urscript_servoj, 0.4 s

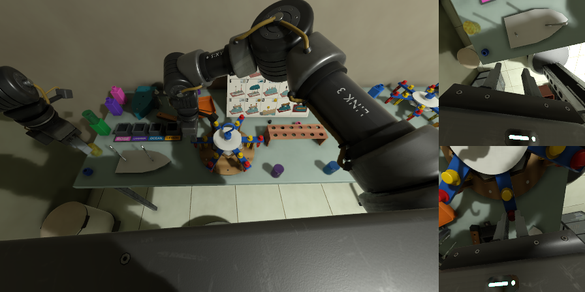R joints 100 -14 -117 76 -63 16 94, 502 71 923, 0 0 -100, -100 5 0, 15. L joints 126 59 -126 126 -77 12 -56, 409 400 1033, 0 0 -100, -48 -87 0, 44. Torso joints 764. Base. Camera 119 -4 1446, 54 -4 -84, -7 -100 0
servoj([1.7418, -0.2488, -2.0435, 1.3211, -1.1013, 0.2834, 1.6491]) # right
rq_move(221) # right
servoj([2.2067, 1.0378, -2.1905, 2.2057, -1.3452, 0.2104, -0.9829]) # left
rq_move(153) # left
set_torso([0.764])
set_base([0.000, 0.000, 0.0000])

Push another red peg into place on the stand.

servoj([1.7486, -0.2469, -2.0390, 1.3245, -1.1053, 0.2881, 1.6500]) # right
rq_move(186) # right
set_base([0.000, 0.000, -0.0002])
